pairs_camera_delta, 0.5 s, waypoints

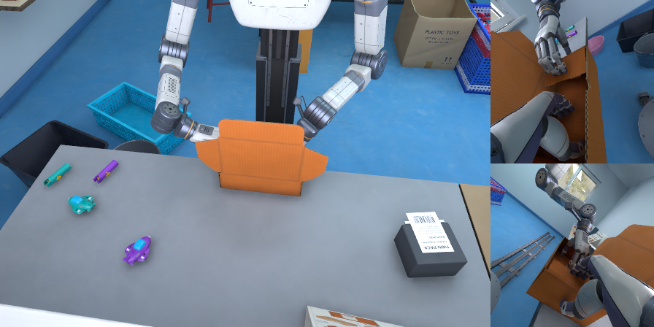R -50 -27 1099, 40 67 63, 91 -17 -39, 57, tips 16 17 125, 20 87 126, 4 90 125, -12 90 121, -28 92 108. L 106 9 1120, 1 68 73, 94 -25 22, 60, tips 15 -10 124, 21 -85 125, 4 -85 125, -13 -87 122, -27 -89 109. Base. Camera 1608, -1 -68 -74

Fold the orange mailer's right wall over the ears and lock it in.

R: position x=+3 y=+7 z=+5 rotation rx=+0.7 ry=-3.8 rz=+3.5 grip=+4 thumb thumb_x=-1 thumb_y=-9 thumb_z=-1 index index_x=+1 index_y=-3 index_z=-1 middle middle_x=+0 middle_y=-6 middle_z=+0 ring ring_x=+0 ring_y=-5 ring_z=+0 little little_x=+0 little_y=-4 little_z=+1 | L: position x=+3 y=+4 z=+6 rotation rx=+0.3 ry=+0.2 rz=-0.1 grip=+3 thumb thumb_x=+0 thumb_y=+2 thumb_z=+0 index index_x=+0 index_y=+0 index_z=+0 middle middle_x=+0 middle_y=-1 middle_z=+0 ring ring_x=+0 ring_y=+0 ring_z=+0 little little_x=+0 little_y=+0 little_z=+0
